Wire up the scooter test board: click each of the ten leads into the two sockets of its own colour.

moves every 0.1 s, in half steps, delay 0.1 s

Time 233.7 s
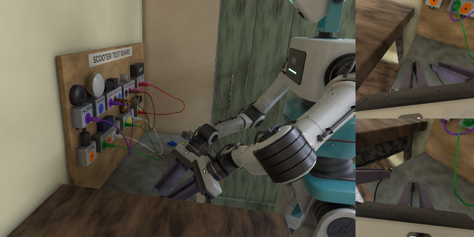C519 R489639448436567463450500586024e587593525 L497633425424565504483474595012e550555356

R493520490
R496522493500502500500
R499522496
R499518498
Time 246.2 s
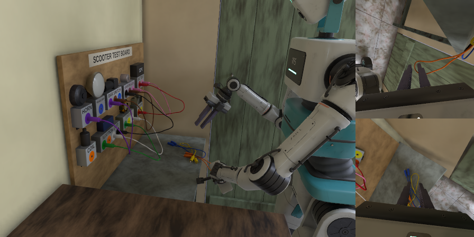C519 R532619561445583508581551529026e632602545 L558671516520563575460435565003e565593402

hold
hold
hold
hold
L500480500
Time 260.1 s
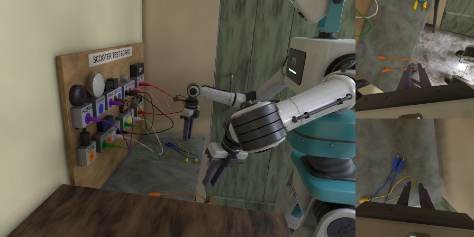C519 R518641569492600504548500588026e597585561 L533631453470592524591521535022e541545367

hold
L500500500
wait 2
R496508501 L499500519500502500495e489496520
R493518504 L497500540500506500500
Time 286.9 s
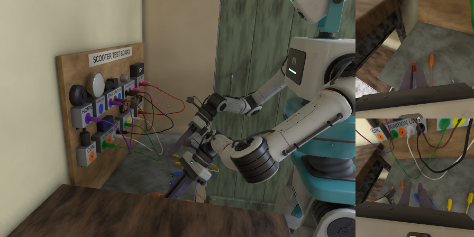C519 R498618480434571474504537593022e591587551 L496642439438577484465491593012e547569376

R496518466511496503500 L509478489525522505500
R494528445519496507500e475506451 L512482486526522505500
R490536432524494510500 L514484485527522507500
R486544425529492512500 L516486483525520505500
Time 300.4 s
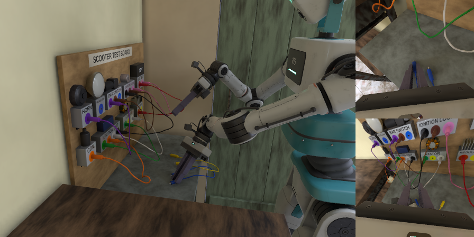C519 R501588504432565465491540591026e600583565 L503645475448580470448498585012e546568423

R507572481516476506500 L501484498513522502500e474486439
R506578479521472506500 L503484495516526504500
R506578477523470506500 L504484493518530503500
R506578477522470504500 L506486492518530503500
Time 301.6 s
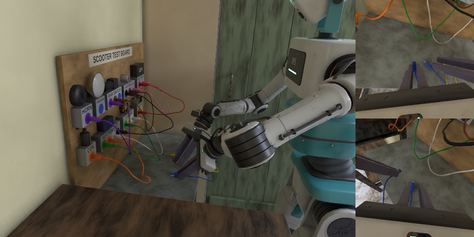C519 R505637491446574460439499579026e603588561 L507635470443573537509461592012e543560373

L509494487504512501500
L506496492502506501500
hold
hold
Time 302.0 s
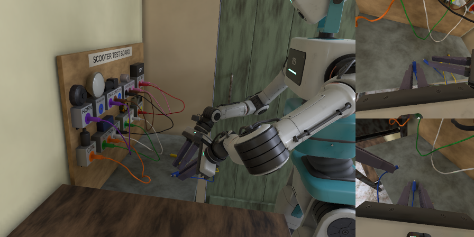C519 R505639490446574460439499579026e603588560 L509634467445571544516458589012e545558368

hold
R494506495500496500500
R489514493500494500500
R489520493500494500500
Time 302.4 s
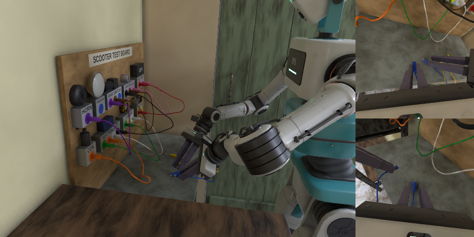C519 R504641489447574458437499578026e602588560 L509634468445571544516458589012e545558368

R492522494
R495520497
R500518500
R502510499
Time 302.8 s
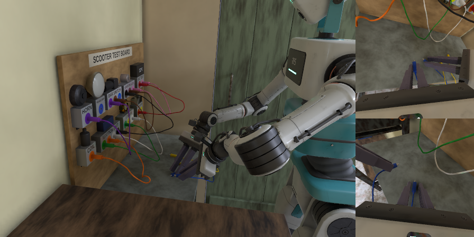C519 R503645489448574458436499577026e601589558 L509634468445571544516458589012e545558368

R500504500
R500504500500500500475
hold
hold
hold
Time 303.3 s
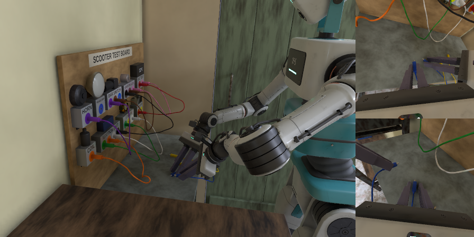C519 R503645489448574457436500577024e601589558 L509634468445571544516458589012e545558368

hold
hold
hold
hold
R499484502 L496482495498500501500
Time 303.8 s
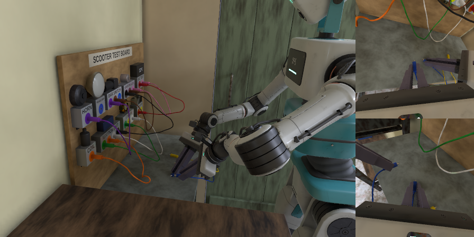C519 R503645488448574457436500577012e601589558 L509634468445571544516458589012e545558368

R498462501 L490460488496500501500
R499434496498506499500 L486436479492500500500e486448489
R499416498495514497500 L484418474488500503500e485434486
R498402499493518498500 L481406470488498508500e489434484
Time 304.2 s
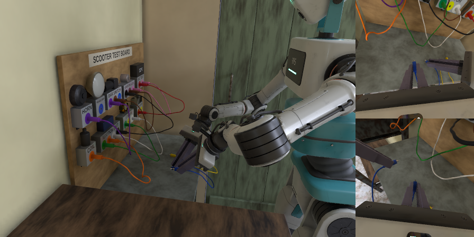C519 R503632488446574459440501580012e600587560 L506621464444573540517463591012e542548365

R498398494494520500500 L478400469488498514500e495442483
R498396492493524504500 L478396469487500519500e498444486
R496394493492526507500 L478394469488498522500e500446485
R496394495490526507500 L476394468485496521500e500448487
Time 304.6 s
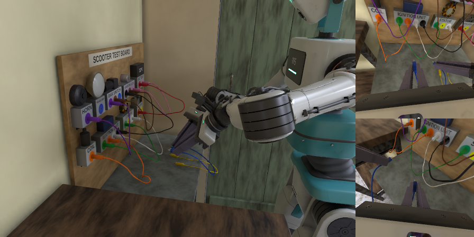C519 R502609487438570465455505589011e597587558 L502598457434568533520474594012e542536361

R496394495490526507500e485500490 L476396468484496517500e502444491
R496394493489526505500e457488473 L476396469485498513500e504438493
R498394492490526501500 L474400470484496509500e505438496
R496396493489526499500 L457410475485496506500e505444503
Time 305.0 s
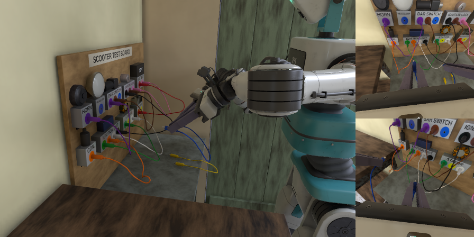C519 R502585486429565473474512596011e588585553 L496575450427564524520487597012e543523359

R490400495489526497500 L437424485485496505500
R469408501489526497500 L416454498484496501500
R443426506489526497500 L400484509484498494500
R418460512488524495500 L396502516483498484500
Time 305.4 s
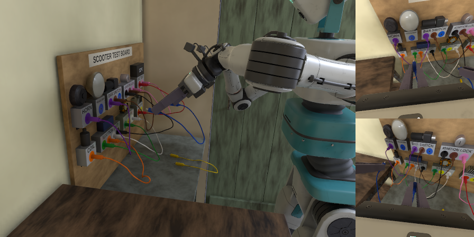C519 R495565486426565482494521598011e573576542 L479564449427567514518499598012e541516365

R403488516488522495500 L401508517485498477500e472486573
R397504520488522493500 L408510519488500481500e475492572
R399510519489520491500 L415510517492500486500e479498571
R407510517493514492500 L433512512
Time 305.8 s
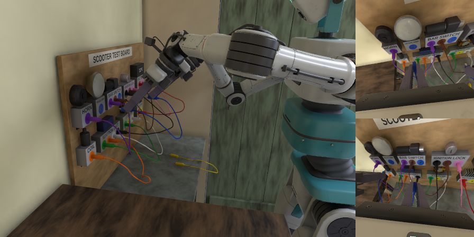C519 R473565490428569488512529595012e565568534 L459566452438578506517506598012e535513382

R417510516496510495500 L452510506
R435508513 L476506503
R455506509
R477504507
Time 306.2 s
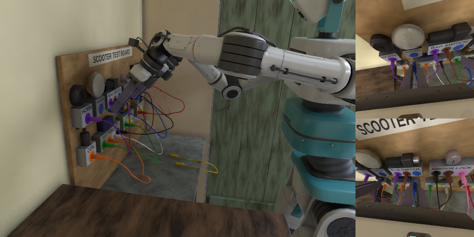C519 R459566492430571490517530594012e560561530 L452567453438578506517506598012e534515386

hold
hold
hold
R484504503 L488498503
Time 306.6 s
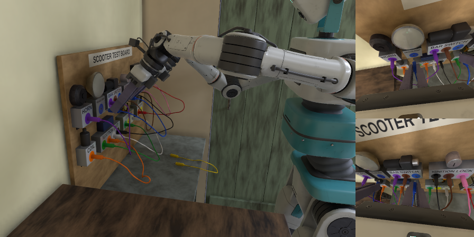C519 R458566492429570490517530594012e560561530 L452567453438578506517507598012e534515386

R470504505 L479498508
R472502504 L479500508
R483500505 L485500505
R488498501 L488498503
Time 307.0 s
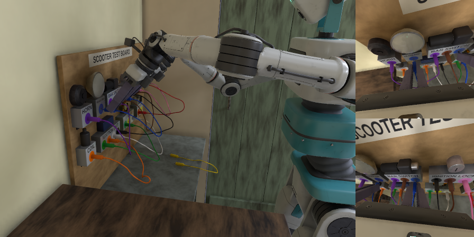C519 R453567493430570490517530594012e559558529 L448567455438579506517507598012e533516389

R484500503 L486498502
R482502501 L482500501
R478502502 L478500504
R474502504 L473500506
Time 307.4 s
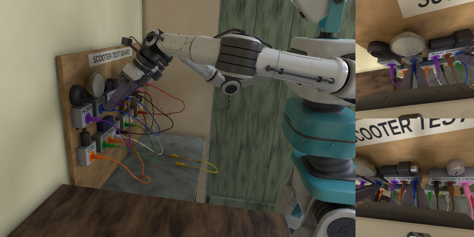C519 R451567494430571490517530594012e558555528 L446567455439579505517507598012e533516392

R468502505 L468500505
R466502506 L472502504501502504500
hold
R468504505 L475502505
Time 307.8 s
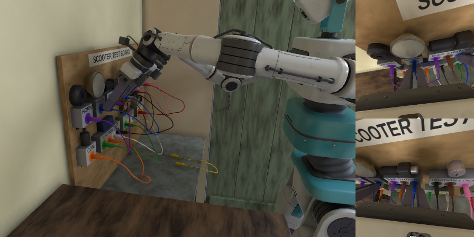C519 R451566494432572489517530594012e557553527 L446567455440580505517507598012e533517394

hold
R470504505 L476502505
R484504503 L486502502
R498504499 L496502501
R500504500500502506500 L500502500
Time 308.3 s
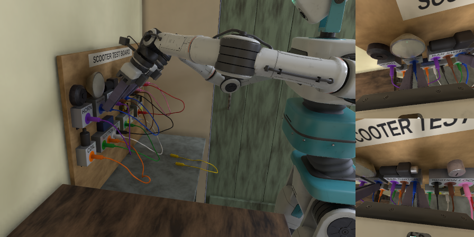C519 R451567494430571490517530594012e558556528 L446567455439579505517507598012e533516392

R500502500499500502514 L498500501501500502514
R498502501500500500500
hold
hold
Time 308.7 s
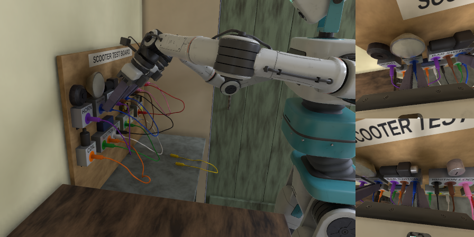C519 R451567494429570490517530594012e558556528 L445567455438579505517507598026e533516392

hold
hold
hold
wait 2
R499500498e502506491
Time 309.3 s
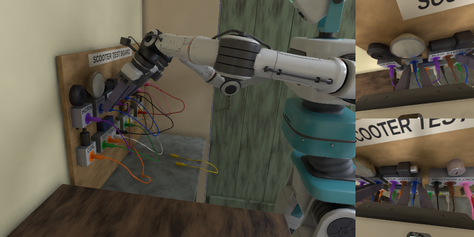C519 R451567494429570490517530594026e558556528 L445567455438579505517507598026e533516392

Re503512476
Re503514468
Re504514472
L500502500
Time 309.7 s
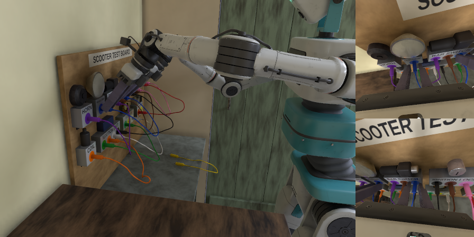C519 R451567494430570490517531594026e559559522 L445567455438579505517507598026e533517392

hold
hold
R504500501 L504498499
R518496499 L520494496
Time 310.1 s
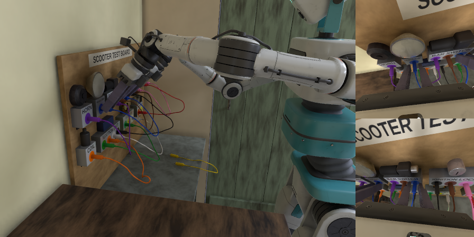C519 R451567494429570490517530594026e559560522 L446567455438579505517507598026e533517392

R538490495498500501500 L538488493e508480471
R563484488 L561484488501500502500
R583482486501500502500 L579482485502500506500
R595484482502500506500 L591486483503500516500
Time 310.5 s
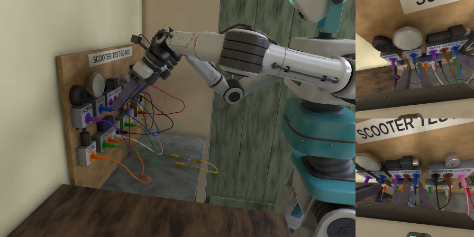C519 R464564492428569489516531594026e563567524 L458563453436577506517507598026e535513382

R601490481502500508500 L597490482504500522497
R603496482500502508500 L599496481504502522500
R604502484500504506500 L599502483503502518500e518498455
R601516497499506504500 L598516494503502510500e510498478
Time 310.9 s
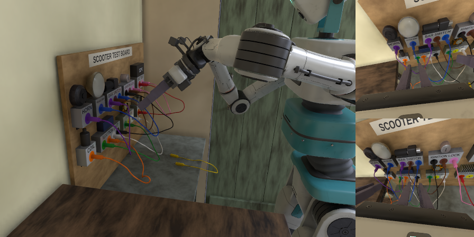C519 R487562488424564491516532594026e571579525 L480562449425565509517506598023e540513368

R594528516498506501500 L593530510501502504500e497506503
R569546544498504499500 L570554533e479522535
R541560569498504499500 L545572553502502499500e471532557
R523568583498506499500 L527580563e470536567
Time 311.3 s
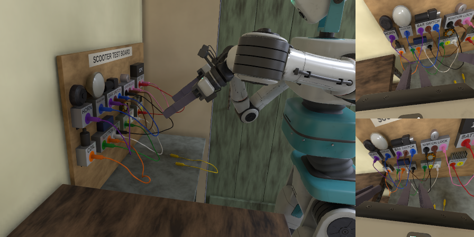C519 R502572497423563493519534592026e585591532 L496573455424563512519505598023e537517374

R515566585498506499500 L519580565502502499500
R513566586499506498500 L516580568501504498500
R513566586499506498500 L516582568501504496500
R512566584498506499500 L515582566503504495500
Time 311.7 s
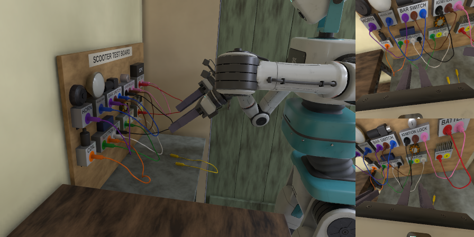C519 R505586515423564495523535591026e603597544 L499591470425565513521504598023e532528391

R512566584498506501500 L517582566502504493500e498544570
R512566584498506501500 L518580568502504493500
R513564586498506501500 L516580568
R510564585499506502500 L515582566501504498500
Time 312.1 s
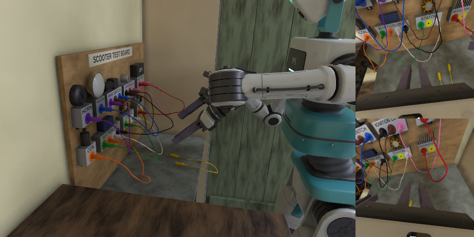C519 R508601534423563497527537589026e622598552 L503609485428567515523502597023e532539406

R510564585 L515580566501504498500e518554561
R513562580501504502500 L517578566504502499500e524550566
R511554572 L517578566502502501500e530552566
R508542554 L514574561502502501500e535552561
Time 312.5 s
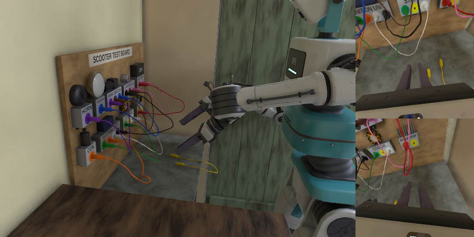C519 R510614552422562499528537588026e634596557 L507627500428568517524501597023e538551421

R505528538 L512564555502502501500e536546552
R504516520 L510548541e530534539
L508534527e523522527
L502518514
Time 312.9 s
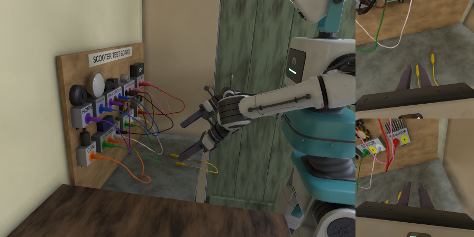C519 R511618557422562499529537588026e637595558 L509638509428567518525500597023e545559431

hold
hold
hold
hold
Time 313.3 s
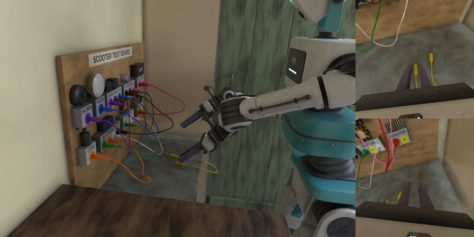C519 R511618557422562499529537588026e637595558 L509639510428567518525500597023e545560431

L498504501500506500500
L495510504499510498500
L494516502499510498500
L496520501499510498500
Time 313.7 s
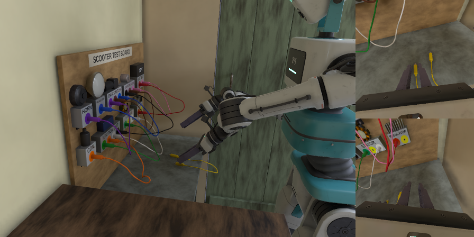C519 R511618557422562499529537588026e637595558 L508641510430568522530500595023e545560430

L499522502500508500500
L499522502
L500514500
hold
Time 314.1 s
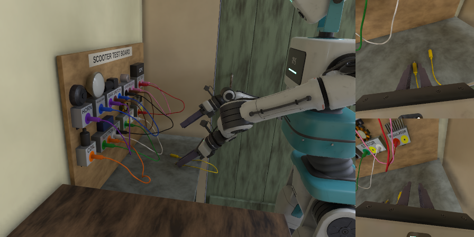C519 R511618557422562499529537588026e637595558 L508645510430568525534500594023e545562429

hold
L500502500500500500477
hold
hold
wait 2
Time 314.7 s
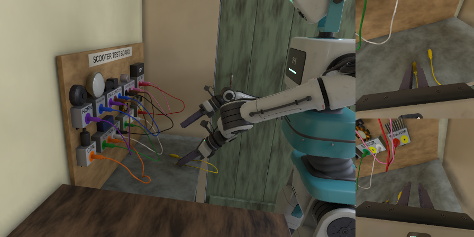C519 R511618557422562499529537588026e637595558 L508645511431567525534500594012e546562429

hold
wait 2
R500506485502502499500 L496488495501498498500
R499512469506502498500 L495476491507498496500
R498520452512504497500 L492468486515500495500e472474460
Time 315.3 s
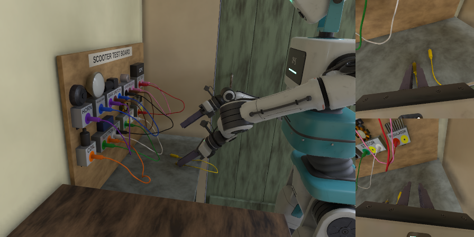C519 R511619555422562501529536589026e636596555 L508643510431568525533498594012e544561427

R498526442517506493500 L486470475523502493500e467478439
R497530432522508491500 L483478463526500490500
R495532426526510490500 L479486456530500489500
R491538428526512490500 L476492455531500491500
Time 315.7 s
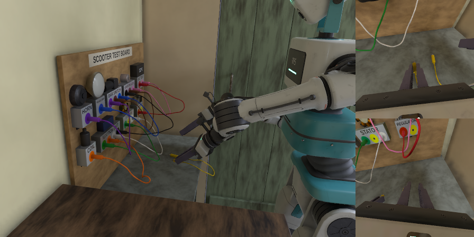C519 R510625541426566513535521591026e631603540 L505638503435566537532480592012e538558410

R485544434524510491500 L476498455531500491500
R476544453521508492500e459506445 L479500456527500492500e503508418
R470544476517506493500 L480498460523500493500e506504429
R471536494 L482498466515500495500e507502446
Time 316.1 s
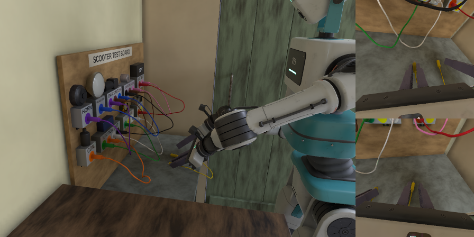C519 R506634529432567530543503590026e622606527 L499637493439561551530458586012e538559391

R478524504502500499500 L485500471508500498500e506500463
R488512508 L493500483
R497504503500500500500
hold
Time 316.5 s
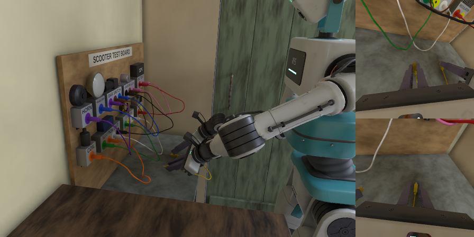C519 R502639529433566532543501590026e619605527 L497637488440559554530453583012e539559386

hold
R500500500
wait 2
R498506507499500498500
R497514511499502496500
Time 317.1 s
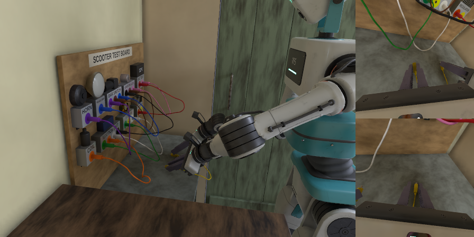C519 R502639529433567532543500590026e619605527 L497637488440559554530453583012e539559387

R498520509
R499522504
R499520504
R501516502
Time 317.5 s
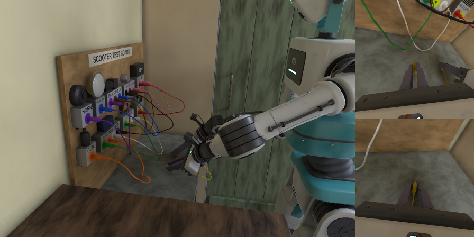C519 R502643531434568532544500590026e619605527 L497637488440559554530453583012e539559387

R500510500
R499504498
hold
R499502498499500498475
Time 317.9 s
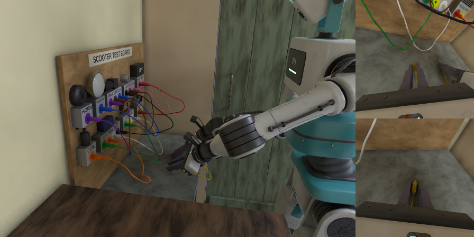C519 R502645531434568533544500590025e619605527 L497637488440559554530453583012e539559387

hold
hold
hold
R501502502500500500500
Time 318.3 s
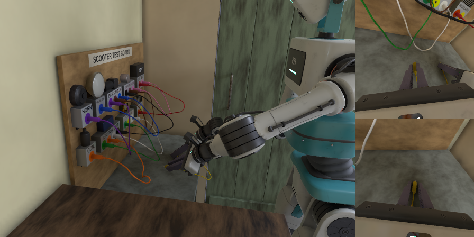C519 R502645531434568532544500590013e619605527 L497637488440559554530453583012e539559387

hold
hold
hold
R501484504 L502484508
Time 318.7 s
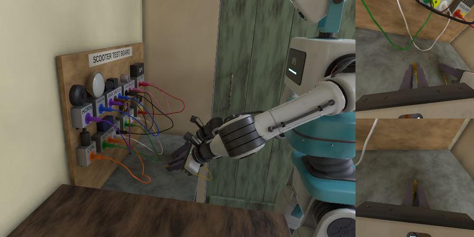C519 R502645531434568532544500590011e619605527 L497637488440559554530453583012e539559387

R505462503 L507464517500498500500
R515440495500496500500 L512444528496496501500e483466522
R529428498502494499500 L512428534494496502500e479454533
R534420515502492499500 L515418537494494502500e479450542
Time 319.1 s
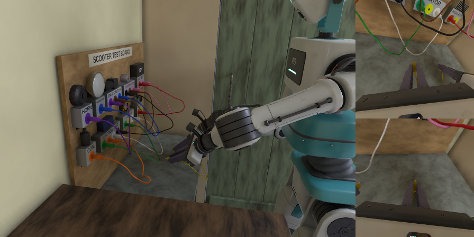C519 R505633531434568531542500591011e621605529 L499625494439560552528455585012e536553391

R531414533502492499500 L516412541494494502500e482448545
R524412545502490499500 L517410543492494502500e486448550
R513412550504490499500 L511412543492492502500e489448555
R507412552504490499500 L488420543492492502500e493450554
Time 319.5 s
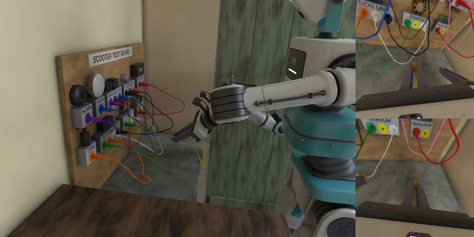C519 R511614540432568527535498594011e621603538 L503606503435561545524460588012e532541402

R501414552502490499500 L459432544492494502500e498458549
R478424552502490499500 L427460536494494502500e502474541
R448438551504490499500 L408488527494494502500e504484541
R422468540504490499500 L397504520494494502500e506500542
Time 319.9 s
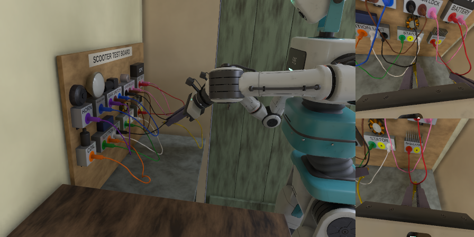C519 R506597551430568523527495596011e611598548 L489596511433563538520465592012e533534412

R406492528502490499500 L397510518494494502500e509508539
R400504521502490501500 L406510515497496503500e511510543
R399510517502490501500 L416510512499498502500e511512543
R405510516502492501500 L434508509499498502500
